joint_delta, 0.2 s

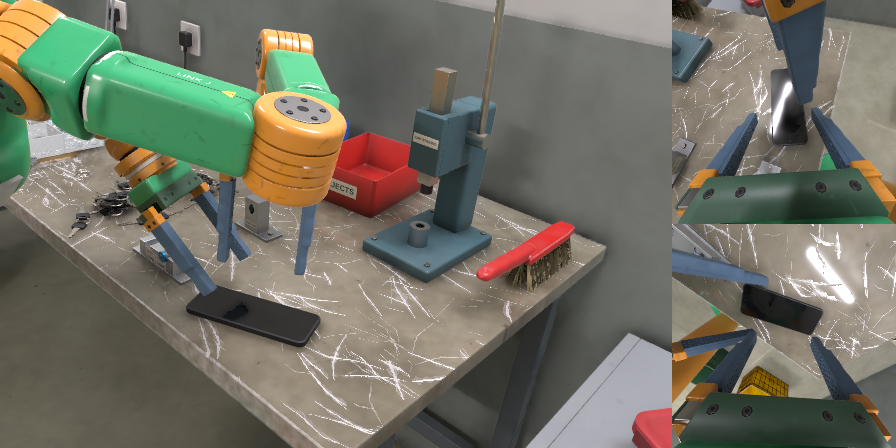R joints 28 78 -26 120 87 -105 21, 258 -301 96, -15 -1 -99, 26 -96 -3, 80. L joints 69 -12 -99 81 -119 41 13, 271 -242 57, 3 -67 -74, -100 -4 0, 80. Torso joints 703. Camera -306 -587 473, 84 30 -46, 38 -92 9

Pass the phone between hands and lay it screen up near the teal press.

R504559534489554513362500 L485484492470490487495500
